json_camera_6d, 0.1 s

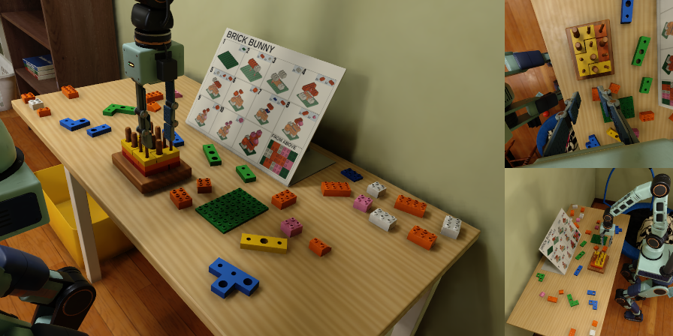R -193 -71 816, -8 84 53, 71 -33 63, 41. Base. Camera 539, 7 -84 -53
{"arm": {"position": [-0.193, -0.071, 0.816], "rotation": [-0.703, -0.429, 0.568, 0.707, -0.328, 0.627], "gripper": 0.041}, "base": [0.000, 0.000, 0.000]}

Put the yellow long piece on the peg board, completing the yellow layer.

{"arm": {"position": [-0.159, -0.054, 0.793], "rotation": [-0.788, -0.382, 0.484, 0.610, -0.379, 0.696], "gripper": 0.044}, "base": [0.000, 0.000, 0.000]}
